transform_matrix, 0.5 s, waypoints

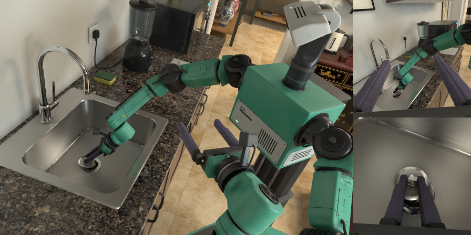R 531 -435 48, 57 -30 -77, -46 -89 0, 19. L 408 58 600, -16 -98 -8, -99 16 0, 80. Camera 756 440 992, -47 -65 -60, -87 47 18
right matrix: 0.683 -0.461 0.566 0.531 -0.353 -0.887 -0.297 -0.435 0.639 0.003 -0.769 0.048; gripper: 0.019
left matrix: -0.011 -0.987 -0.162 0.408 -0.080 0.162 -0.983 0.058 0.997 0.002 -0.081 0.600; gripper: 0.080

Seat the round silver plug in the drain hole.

right matrix: 0.683 -0.461 0.566 0.512 -0.353 -0.887 -0.297 -0.436 0.639 0.003 -0.769 0.024; gripper: 0.000
left matrix: -0.012 -0.987 -0.162 0.407 -0.079 0.162 -0.984 0.058 0.997 0.001 -0.080 0.600
